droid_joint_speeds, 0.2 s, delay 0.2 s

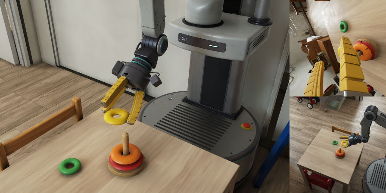R joints 0 64 124 -62 90, 576 0 607, 81 0 -58, -58 -1 -81, 81. Torso joints 303. Camera 1059 462 1067, -69 -50 -52, -59 81 0

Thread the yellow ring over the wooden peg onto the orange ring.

[-0.12, 0.06, -0.19, 0.14, -0.02, 0.35, 0.000]
